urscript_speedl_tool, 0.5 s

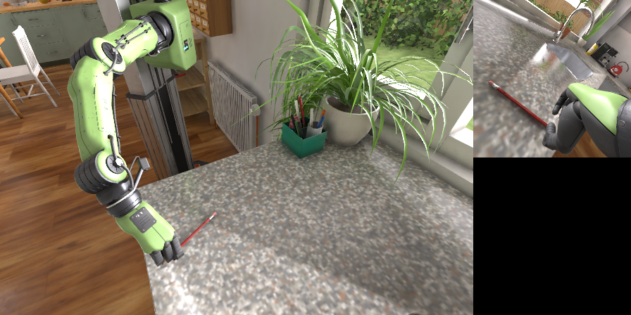R -180 502 266, -4 100 -2, 80 2 -60, 9, tips 18 30 106, 18 65 108, 6 43 74, -10 40 66. Camera 533, -3 66 75, 100 5 0

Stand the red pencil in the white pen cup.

speedl(in_tool([-0.001, 0.001, 0.015, -0.01, -0.01, 0.02]), a=5)
rq_move(231)
set_thumb([0.000, 0.000, 0.000])
set_index([0.000, 0.000, 0.000])
set_middle([0.000, 0.000, 0.000])
set_ring([0.000, 0.000, 0.000])
